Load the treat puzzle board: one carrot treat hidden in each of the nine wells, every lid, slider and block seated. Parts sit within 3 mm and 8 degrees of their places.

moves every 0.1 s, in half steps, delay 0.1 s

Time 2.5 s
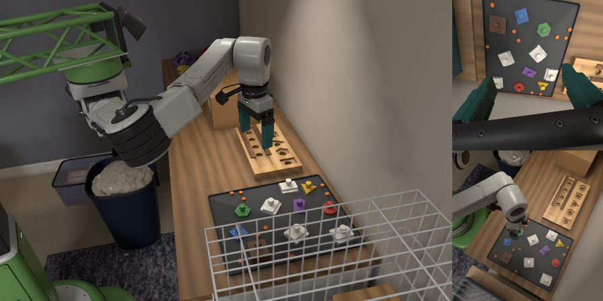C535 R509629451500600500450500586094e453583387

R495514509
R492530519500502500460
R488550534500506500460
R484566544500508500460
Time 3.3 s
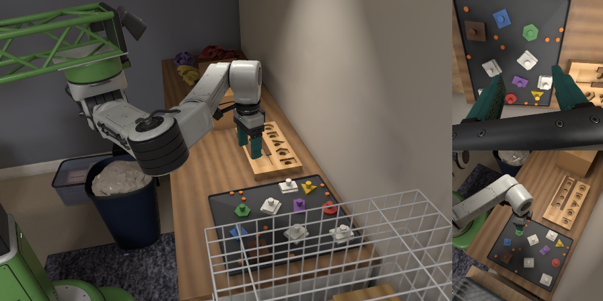C535 R505649464500600500458500591063e460591390

R481590552501512498466
R481590552501512498500
R482590550501512498500
R483592546500512500500
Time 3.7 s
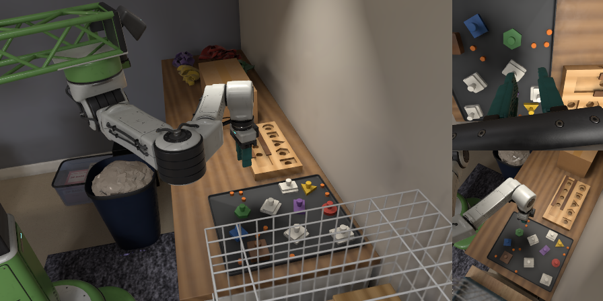C535 R500668475500600500466500594027e469601395

R483594543500512500500e530558530
R485592540500512500500e526556529
R489584530500510500500e518552525
R493574521501508498500
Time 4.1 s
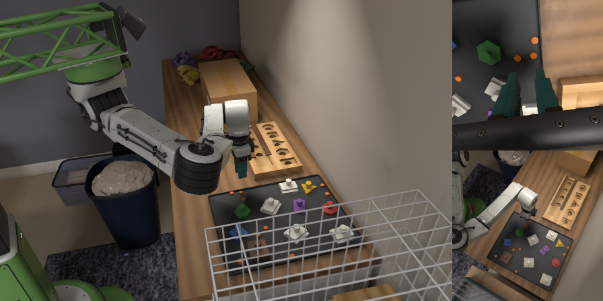C535 R497689485499600500475500597024e476618403

R497556510
R497540503
R500520500
hold
